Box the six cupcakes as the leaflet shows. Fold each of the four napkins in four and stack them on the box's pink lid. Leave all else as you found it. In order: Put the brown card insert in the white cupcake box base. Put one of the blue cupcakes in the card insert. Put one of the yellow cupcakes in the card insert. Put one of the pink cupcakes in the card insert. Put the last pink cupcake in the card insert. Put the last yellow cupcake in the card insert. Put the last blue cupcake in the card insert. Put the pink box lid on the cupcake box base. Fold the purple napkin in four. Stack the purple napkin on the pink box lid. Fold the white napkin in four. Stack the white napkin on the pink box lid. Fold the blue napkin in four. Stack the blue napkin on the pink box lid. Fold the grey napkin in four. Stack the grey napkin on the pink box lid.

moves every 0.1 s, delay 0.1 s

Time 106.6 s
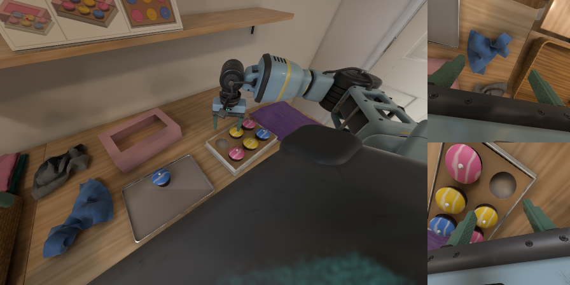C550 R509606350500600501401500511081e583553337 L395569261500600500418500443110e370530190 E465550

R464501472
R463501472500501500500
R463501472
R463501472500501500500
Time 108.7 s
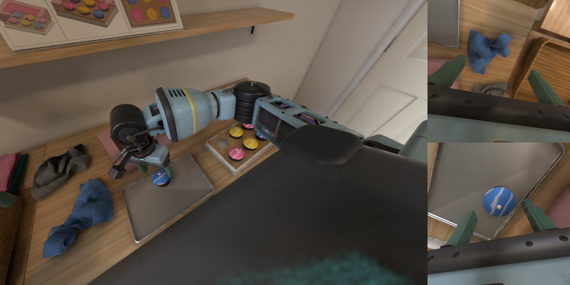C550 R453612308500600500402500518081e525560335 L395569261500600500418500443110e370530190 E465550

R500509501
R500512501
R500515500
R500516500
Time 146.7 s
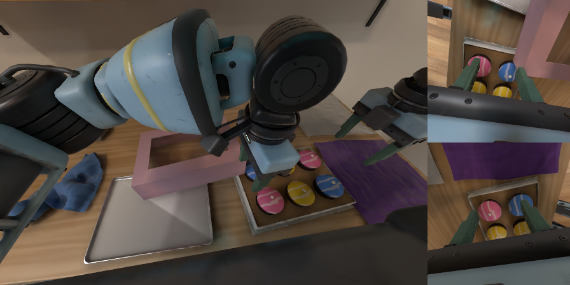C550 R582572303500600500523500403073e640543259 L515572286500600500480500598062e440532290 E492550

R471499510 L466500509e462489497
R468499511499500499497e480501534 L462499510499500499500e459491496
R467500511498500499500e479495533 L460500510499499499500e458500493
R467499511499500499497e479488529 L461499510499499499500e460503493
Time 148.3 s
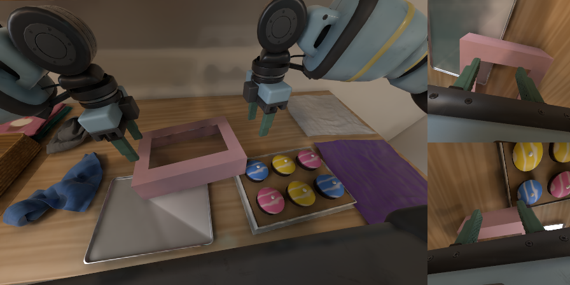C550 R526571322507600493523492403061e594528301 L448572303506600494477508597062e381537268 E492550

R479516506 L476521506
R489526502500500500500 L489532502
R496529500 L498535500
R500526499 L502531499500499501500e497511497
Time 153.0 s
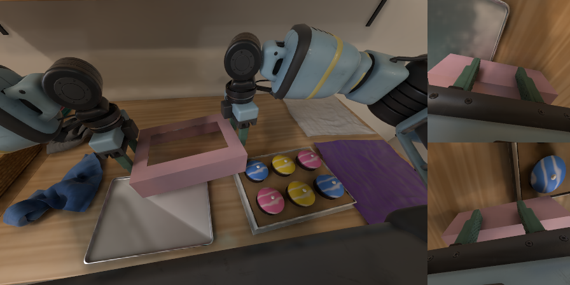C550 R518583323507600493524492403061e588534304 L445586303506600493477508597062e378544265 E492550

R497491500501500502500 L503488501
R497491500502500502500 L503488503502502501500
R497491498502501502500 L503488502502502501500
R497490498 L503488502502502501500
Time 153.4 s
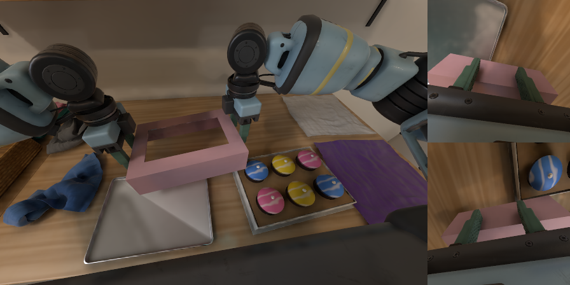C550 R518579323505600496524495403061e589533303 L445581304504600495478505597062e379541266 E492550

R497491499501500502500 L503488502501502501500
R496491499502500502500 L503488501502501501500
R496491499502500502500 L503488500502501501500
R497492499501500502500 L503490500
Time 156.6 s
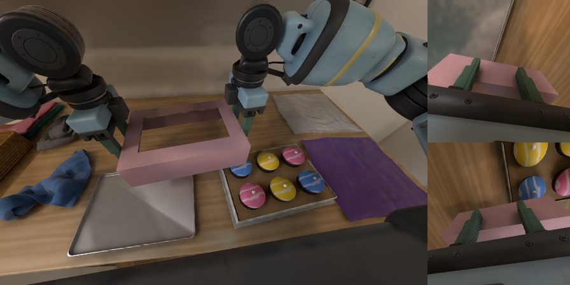C550 R518572322501600500522500403061e591530302 L444572305500600499479500598062e381537267 E492550

B496490500
B495490500
B495490500
B496490500
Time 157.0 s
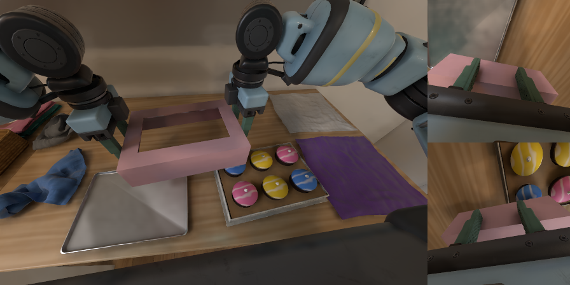C550 R518572322501600500522500403061e591530303 L444572305500600499479500598062e381537267 E492550

B496491499
B496491499
B496491500
B496491501
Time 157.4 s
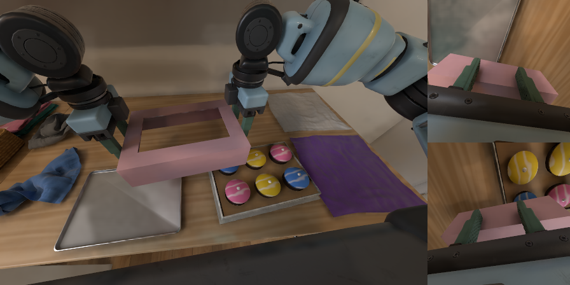C550 R518572322501600500522500403061e591530303 L444572305500600499479500598062e381537267 E492550

B496491500
B496492500
B497492500
B497493500
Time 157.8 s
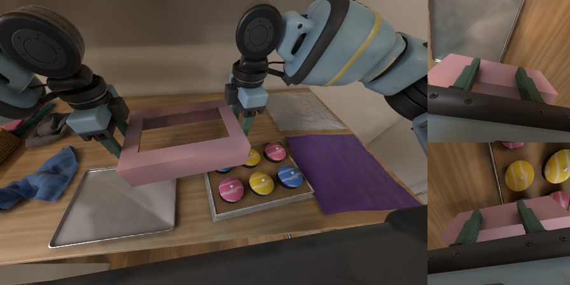C550 R518572322501600500522500403061e591530303 L444572305500600500479500598062e381537267 E492550

B497494500
B497494500
B498494500
B498495500
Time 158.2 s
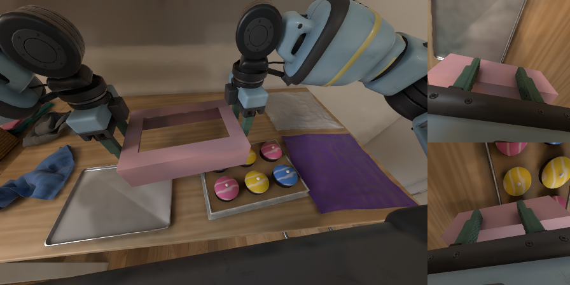C550 R518572322501600500522500403061e591530303 L444572305500600500479500598062e381537267 E492550

B498496500
B499497500
B499498500
B499498500
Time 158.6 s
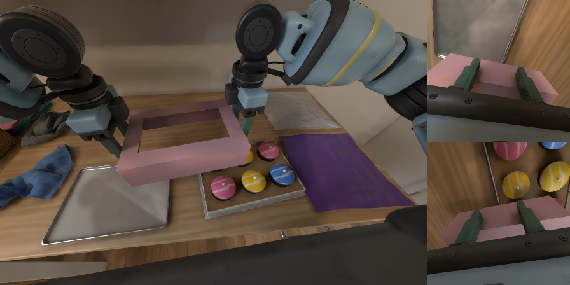C550 R518572322500600500522500403061e591530303 L444572305500600499479500598062e380537267 E492550

hold
B500499500
B498496500
B496491500
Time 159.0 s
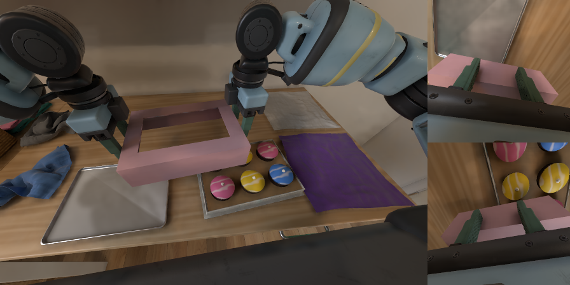C550 R518572322501600500522499403061e591530302 L444572305500600499479501598062e381537267 E492550

B493484499
B490478499
B488473500
B487470500
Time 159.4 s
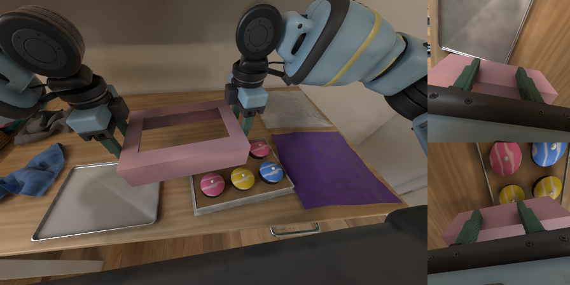C550 R518572322501600500522500403061e591530302 L444572305500600499479501598062e381537267 E492550

B486467500
B485466500
B485465500
B485467499
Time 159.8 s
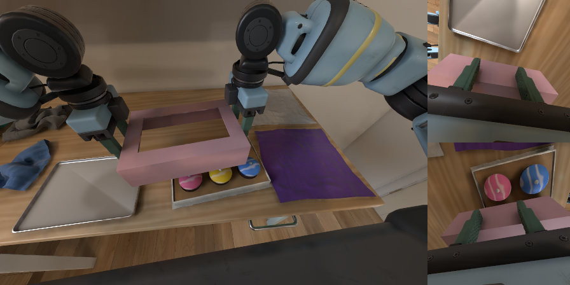C550 R518572322501600500522500403061e591530303 L444572305500600499479500598062e380537267 E492550

B486469500
B488473500
B490477500
B492482500
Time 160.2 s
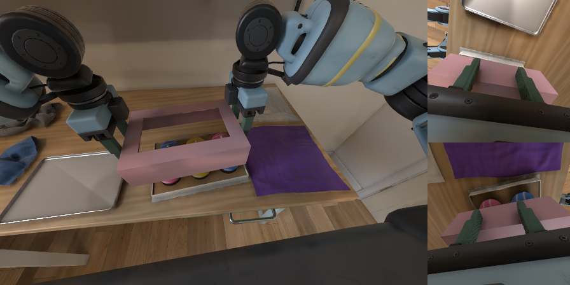C550 R517572322500600500522500403061e590530303 L444572305500600500479500598062e380537267 E492550

B495488500
B498494500
hold
hold
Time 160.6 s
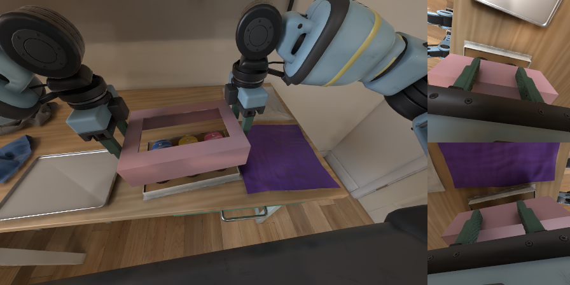C550 R518572322500600500522500403061e591530303 L444572305500600499479500598062e380537267 E492550

hold
hold
hold
hold
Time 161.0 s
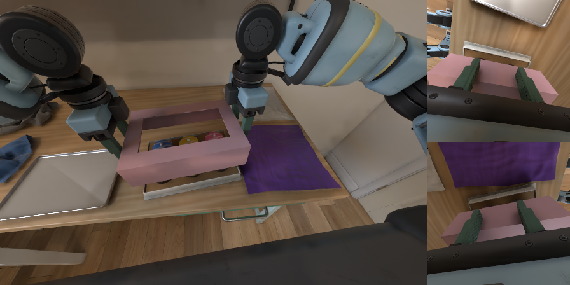C550 R518572322501600500522500403061e591530302 L444572305500600499479500598062e381537267 E492550

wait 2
R497501499 L504501500
R497502499 L504502500
R497503500 L504503500
R497505500 L503505501
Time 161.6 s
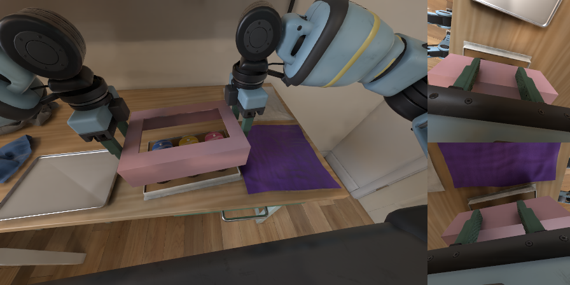C550 R518573322501600500522500403061e591531303 L444573305500600500479500598062e380537267 E492550

R497506500 L503507501
R497507500 L504508501
R497508500 L504508501
R497509500 L504509500
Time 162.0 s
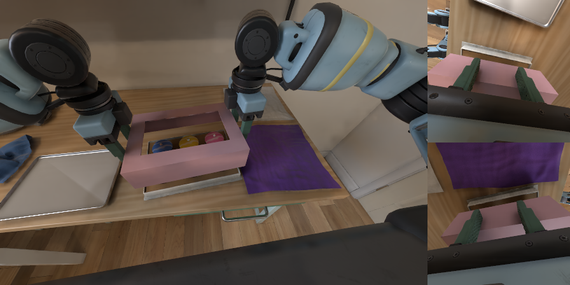C550 R518577323501600500522500403061e591532303 L445576305500600499479501598062e380539267 E492550

R497509499 L503509500
R497508499 L503509501
R497508500 L504509501
R497509500 L504508500
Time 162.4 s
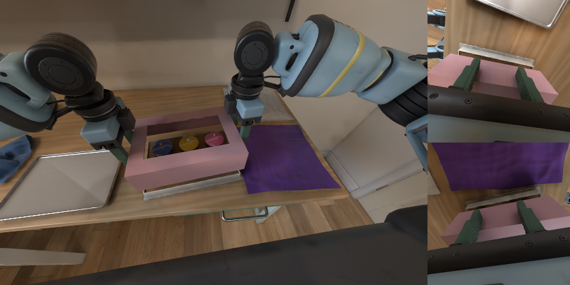C550 R518580323501600500522500403061e591535303 L445580305500600499479500598062e380541267 E492550

R496508499 L503507500
R496506499 L503507500
R497505499 L503506500
R497504498500501501500 L504504500
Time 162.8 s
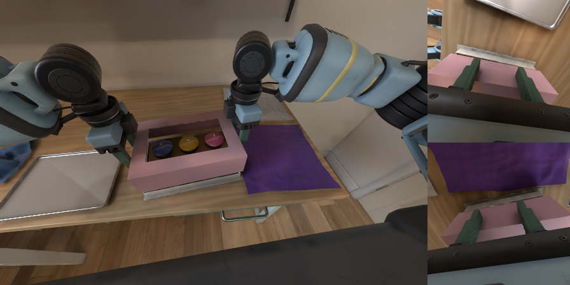C550 R518583323501600500523500403061e592536303 L445583305500600499479501598062e380543267 E492550

R497503498
hold
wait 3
R497500499 L504501500
R497501499
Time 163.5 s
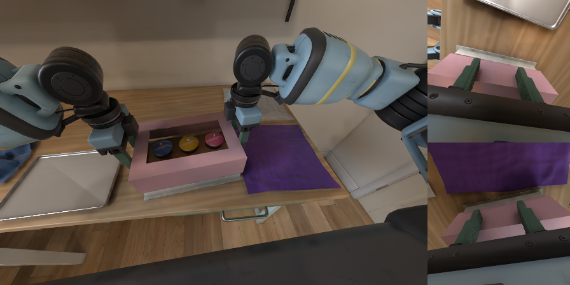C550 R518584323500600500522500402061e592537303 L445584305500600499479501598062e380543267 E492550

L503502501
R497502499 L503502501
R497503499 L503503500
R497504499 L504504500
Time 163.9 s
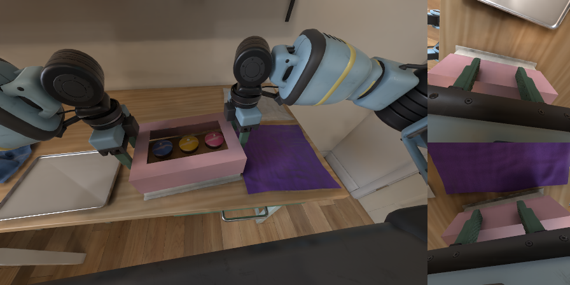C550 R518585322500600500522500402061e592537303 L445585305500600499480501598062e380544266 E492550

R497504499 L504505500
R497504500 L503506500
R496504500 L503507501
R496504500499500500500 L502507501
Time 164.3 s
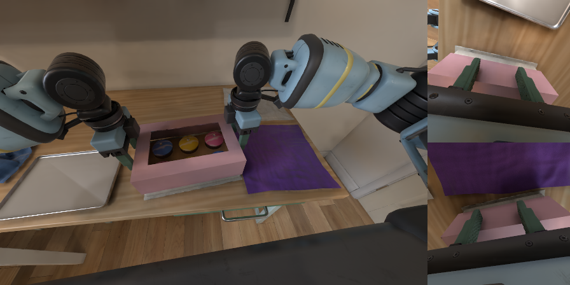C550 R518587323500600500522500402061e592538303 L445586305500600500479500598062e379545267 E492550

R496504500 L502507501
R496505500 L503508501
R496506500 L503508501
R496505500 L503507500
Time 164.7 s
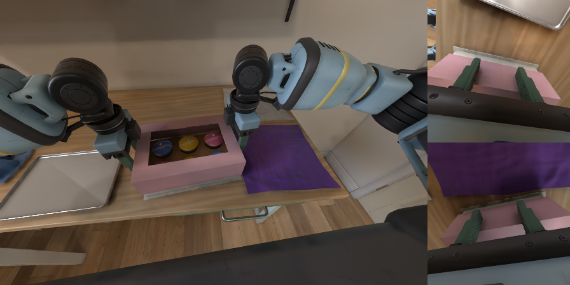C550 R518589323500600500522500402061e592539303 L444588305500600500479500598062e379546266 E492550

R496505499 L503504501
R496505499 L503503501
L503504501
R496503499
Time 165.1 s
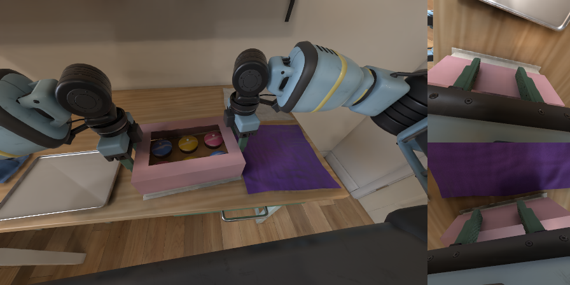C550 R518590323500600500522499402061e592540303 L444590305499600499479501598062e379546266 E492550

L503501500
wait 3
R496502500 L502500501
hold
L501500501
L500501501
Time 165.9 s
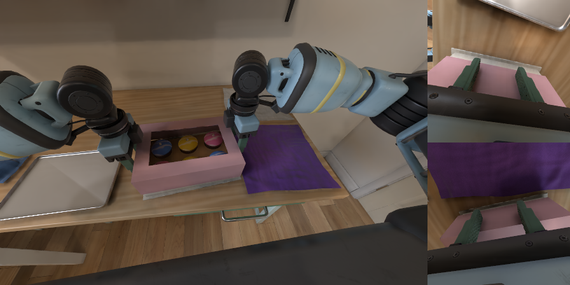C550 R518591323500600499522499402061e592540303 L444591305499600499480501598062e379547266 E492550

R496501499 L500501500
L499500500
L499500500
L499500500
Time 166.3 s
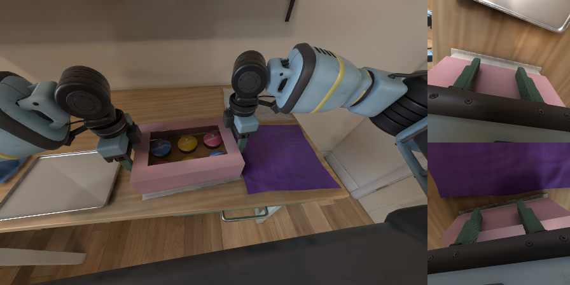C550 R517591322500600499522499402061e592540303 L444591305500600499480501598062e379547265 E492550

L499500500
R498500500 L499500500
L499500500
hold
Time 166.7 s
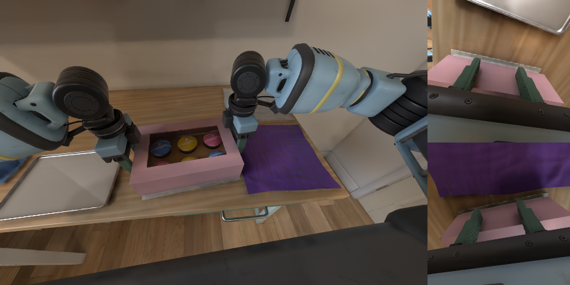C550 R517591322500600499522499402061e591540303 L443591305500600499480501598062e378547265 E492550

L500499500
hold
hold
L500500500
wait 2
R500500500 L499500500
R501500500 L498500500
R503499501 L497499499
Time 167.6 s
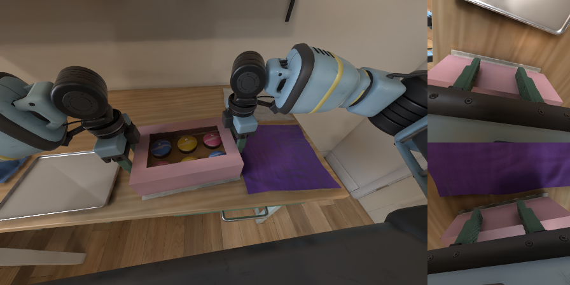C550 R517591322500600499522499402061e592540303 L443591305500600499480501598062e378547265 E492550

R505498501 L496499499
R504496501 L496496499
R503494501 L498494500
R501492501 L499492500
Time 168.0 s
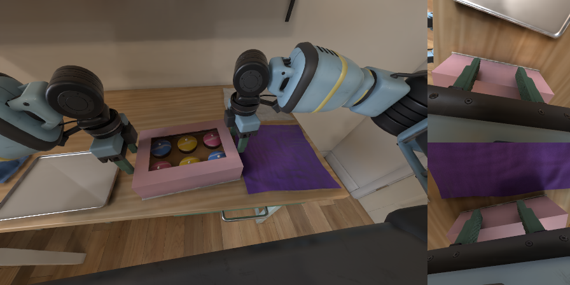C550 R518590323500600499522499402061e593540303 L441590304500600500480501598062e377546264 E492550

R501492500 L499492500
R500493500 L499492500
R501493500 L499493500
R501493500 L500493500
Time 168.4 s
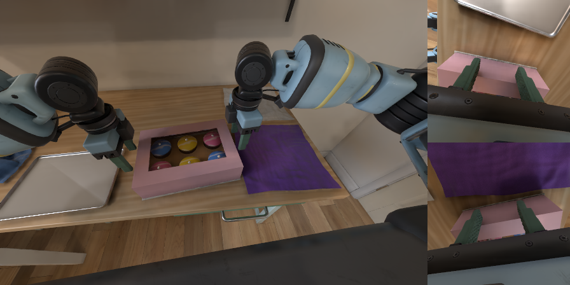C550 R519586323500600499522499402061e593538303 L441586304500600500480501598062e377545264 E492550

R501494500 L500494500
R500496500 L500496500
L500498500
R500499500 L500499500
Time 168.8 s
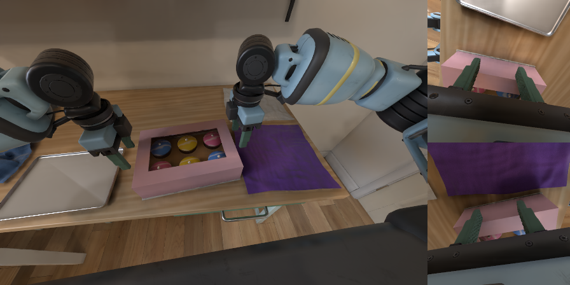C550 R519584323500600499522499402061e593537303 L441584304500600500480500598062e377544264 E492550

R500499500
hold
hold
E498500
E481497
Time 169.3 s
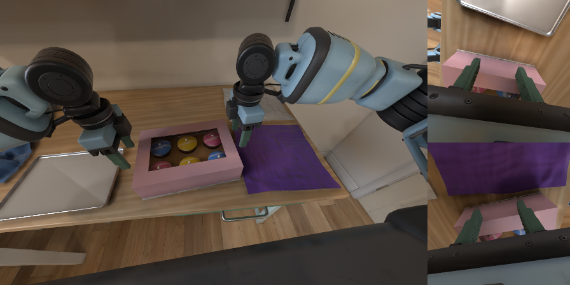C550 R519584323500600499522499402061e593537303 L441584304500600500480500598062e377544264 E492550

E452492
E420487
E400484
E399484
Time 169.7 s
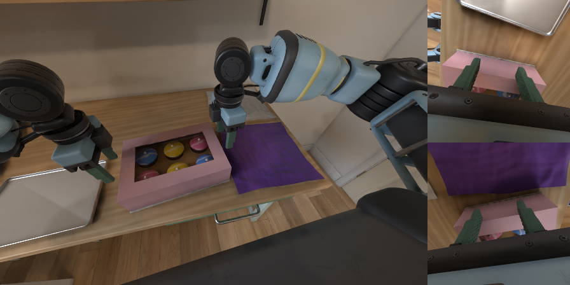C547 R493585324500600499548499412061e569538325 L422585285500600500454501589062e373545228 E476547

E420488
hold
hold
hold
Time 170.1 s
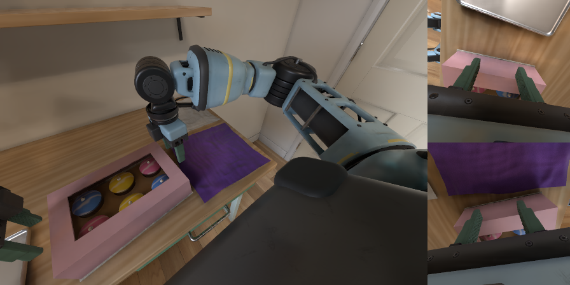C545 R468585319500600500569499428061e542539340 L411586262501600500432501573062e377546195 E461545

hold
hold
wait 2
R500498500500500500489 L500496500500501500488
R500494500 L501490500
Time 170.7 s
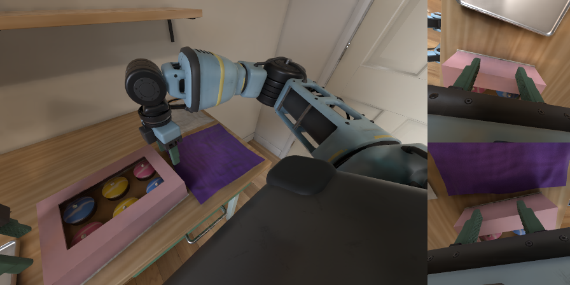C545 R467585318500600500570499429061e540539340 L410586261501600500431501573062e378545193 E460545

R500488499 L505485505500501500500
R501485497 L510483511500502500500e504489517
R502486492500504500500 L518486520500505500500e507481525
R502489486500508500500 L523492527500507500500e510480531
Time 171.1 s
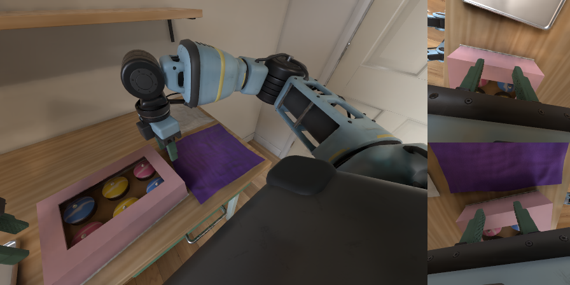C545 R467580317500600500569499428050e540536340 L413579265501600500434501575050e379540200 E460545

R502492483500508500500 L523495527500506500500
R502496483500507500500 L520497523500505500500
R502497488500506500500 L514498516501504500500
R501498493500504500500 L508498509
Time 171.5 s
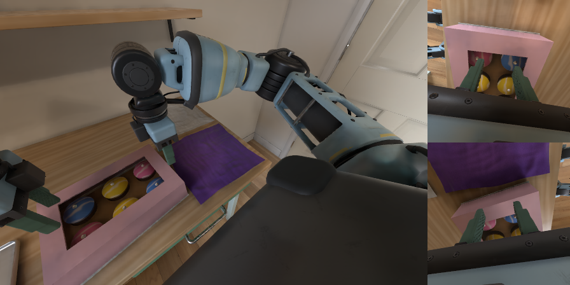C545 R468577310500600500561500421050e538534339 L422577275500600499441501580050e384537212 E460545

R500499497 L504499504500501500500
hold
R500500500
hold
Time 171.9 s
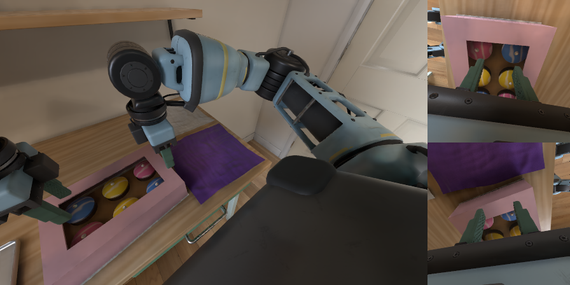C545 R468577309500600500559500419050e538534339 L424577277500600500442500581050e385537213 E460545

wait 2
E508501
E532505
E564511
E595517
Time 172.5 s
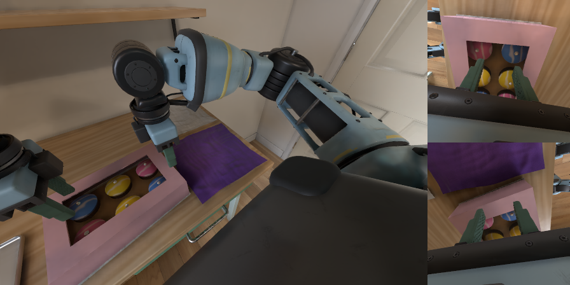C546 R474577311500600500553500415050e546534336 L428577282500600500448500585050e384537221 E464546

E613520
E614520
E596517
E563511
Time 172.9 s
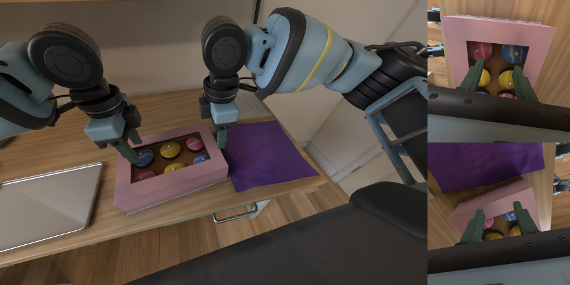C550 R513575315500600500509500400050e589532305 L459575310500600500491500600050e392535275 E491550

hold
hold
hold
hold
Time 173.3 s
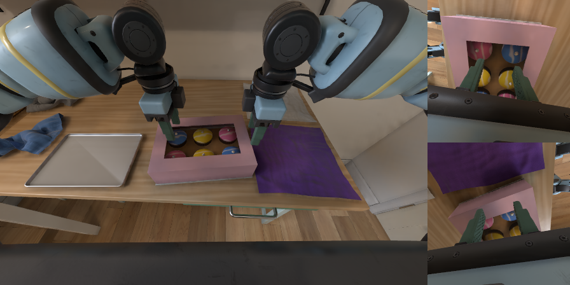C552 R527574312500600500493500400050e600532290 L472574315500600500507500600050e401534292 E500552

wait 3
B500499500
B500495500
B500490500
B500485500
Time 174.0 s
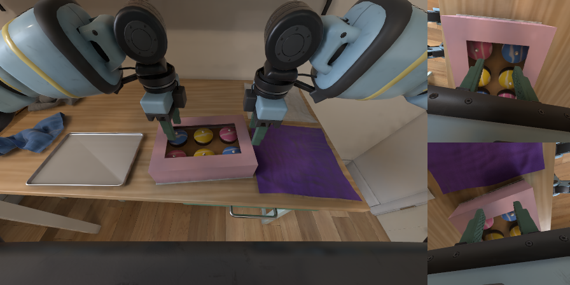C552 R527574312500600500493500400050e601532290 L473574315500600500508500600050e402534292 E500552

B500481500
B500477500
B500474500
B500471500
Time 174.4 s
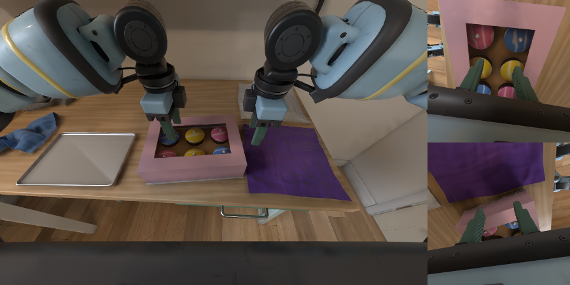C552 R527574312500600500493500400050e602532290 L472574315500600500508500600050e403534292 E500552

B500468500
B500466500
B500464500
B500463500
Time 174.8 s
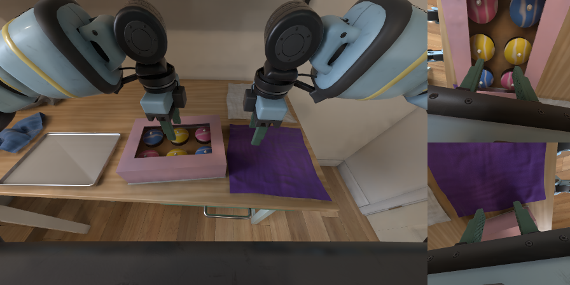C552 R527574312500600500493500400050e602532290 L472574315500600500508500600050e403534292 E500552

B500463500
B500463500
B500463500
B500465500
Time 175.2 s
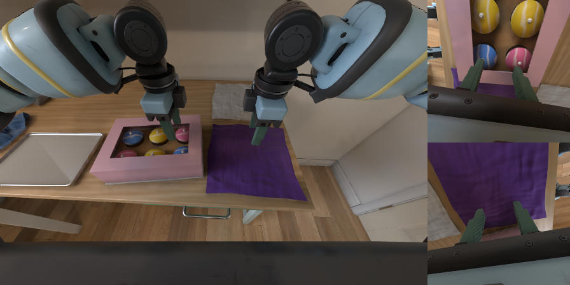C552 R527574312500600500493500400050e602532290 L472574315500600500508500600050e403534292 E500552

B500467499
B500469499
B500471500
B500475500
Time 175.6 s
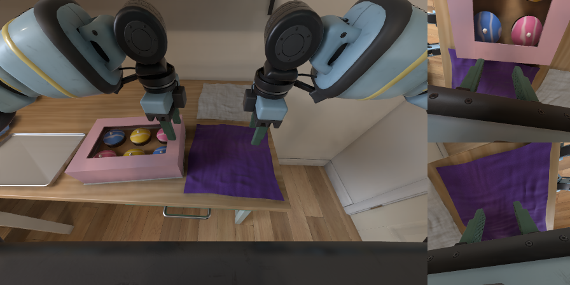C552 R527574312500600500493500400050e601532290 L472574315500600500508500600050e402534292 E500552

B500479500
B500482500
B500486500
B500491500
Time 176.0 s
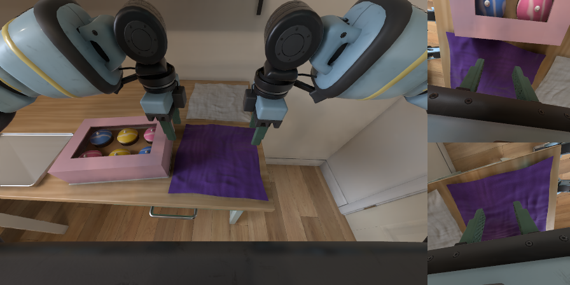C552 R527574312500600500493500400050e600532290 L472574315500600500508500600050e402534292 E500552

B500496500
hold
hold
hold
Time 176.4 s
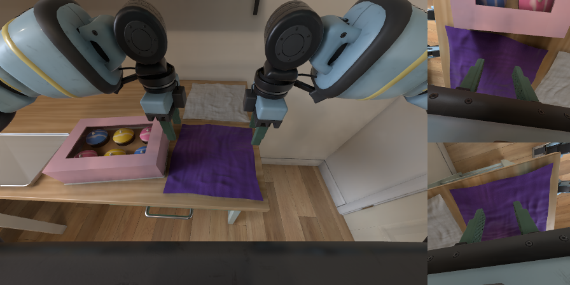C552 R527574312500600500493500400050e600532290 L472574315500600500508500600050e401534292 E500552

hold
R500503500 L500503500
R500507500 L499507500
R501514499 L498514500
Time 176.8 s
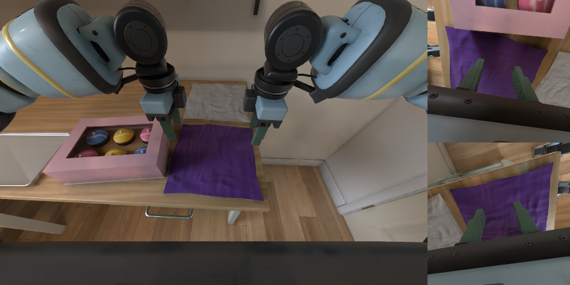C552 R527575312500600500493500400050e600532290 L472575315500600500508500600050e401535292 E500552

R501520499 L498520500
R501525499 L498524500
R501527498 L498527499
R501528498500501500500 L498529500
